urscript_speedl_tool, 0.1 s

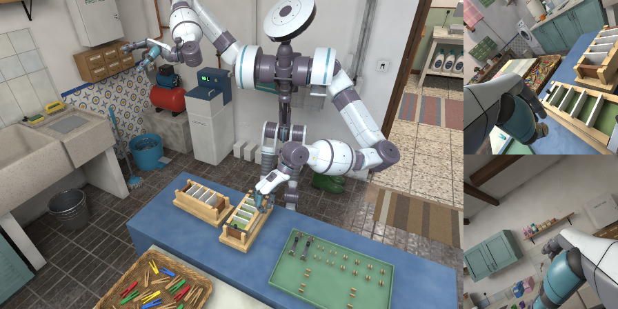R -438 355 1216, -85 29 -44, -53 -39 75, 119, tips 21 -14 152, 30 130 154, 6 130 155. L 95 860 821, -2 99 -12, 86 8 50, 10, tips 21 -43 153, 30 -73 155, 6 -73 154. Base. Camera 1024, -3 58 81, 100 5 0

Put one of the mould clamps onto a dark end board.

speedl(in_tool([0.000, 0.000, 0.000, 0.00, 0.00, 0.00]), a=5) # right
rq_move(0) # right
set_thumb([0.000, 0.000, 0.000]) # right
set_index([0.000, 0.000, 0.000]) # right
set_middle([0.000, 0.000, 0.000]) # right
speedl(in_tool([-0.208, 0.090, 0.009, -0.13, 0.08, -0.67]), a=5) # left
rq_move(236) # left
set_thumb([0.000, 0.000, 0.000]) # left
set_index([0.000, 0.000, 0.000]) # left
set_middle([0.000, 0.000, 0.000]) # left
set_base([0.000, 0.000, 0.00])
